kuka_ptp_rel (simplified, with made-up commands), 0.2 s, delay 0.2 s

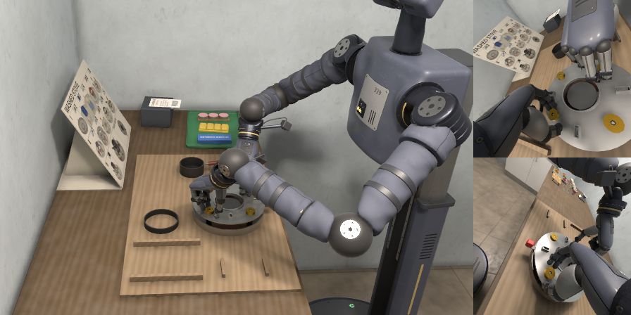R joints 33 42 -49 122 58 -69 -7, 413 -82 927, 1 -1 -100, 40 92 -1, 35, tips 14 21 124, 24 71 126, 6 71 125, -10 41 61, -22 40 56. L joints 49 23 -55 92 61 -68 -15, 538 9 928, 0 0 -100, -41 91 0, 33, tips 15 -23 124, 24 -71 125, 6 -71 125, -9 -40 62, -21 -39 56. Torso joints 756. Base. Camera 798 1145 1732, -24 -84 -48, -97 24 5

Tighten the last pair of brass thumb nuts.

R: PTP_REL {A1 5.29, A2 -4.21, A3 -2.84, A4 -8.40, A5 10.48, A6 -9.29, A7 -21.91}
R: GRIP(21.7)
R: SET_thumb({thumb_x -0.3, thumb_y 0.2, thumb_z -0.6})
R: SET_index({index_x 0.0, index_y -2.5, index_z -1.2})
R: SET_middle({middle_x 0.0, middle_y -0.7, middle_z -1.2})
L: PTP_REL {A1 -2.67, A2 -4.50, A3 -0.03, A4 2.67, A5 -17.03, A6 -10.15, A7 22.25}
L: GRIP(20.0)
L: SET_thumb({thumb_x 0.3, thumb_y -2.1, thumb_z 0.0})
L: SET_index({index_x 0.0, index_y 1.5, index_z -1.0})
L: SET_middle({middle_x -0.1, middle_y 0.6, middle_z -0.6})
L: SET_ring({ring_x 0.0, ring_y 0.1, ring_z -1.4})
